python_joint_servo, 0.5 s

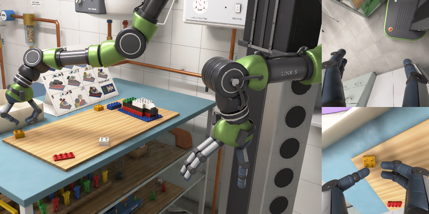R joints 22 21 61 30 -54 129, 614 -384 60, -1 0 -100, -95 -31 1, 21, tips 0 -20 129, 12 19 130, -12 18 130. L joints 1 -50 136 0 -109 -1, 150 222 140, 28 0 -96, -96 0 -28, 126, tips 0 75 145, 12 -74 147, -12 -74 147. Torso joints 724. Base. Camera 470 819 529, -28 -90 -32, -96 28 5
right.servo_j([0.376, 0.366, 1.065, 0.529, -0.941, 2.243])
right.gripper.move(0.021)
right.move_thumb(0.000, -0.020, 0.129)
right.move_index(0.012, 0.019, 0.130)
right.move_middle(-0.012, 0.018, 0.130)
left.servo_j([0.015, -0.878, 2.373, -0.007, -1.910, -0.016])
left.gripper.move(0.126)
left.move_thumb(0.000, 0.075, 0.145)
left.move_index(0.012, -0.074, 0.147)
left.move_middle(-0.012, -0.074, 0.147)
torso.move(0.724)
base.move(0.000, 0.000, 0.000)

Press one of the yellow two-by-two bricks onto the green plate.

right.servo_j([0.361, 0.400, 1.011, 0.528, -0.897, 2.257])
right.gripper.move(0.022)
right.move_index(0.012, 0.018, 0.130)
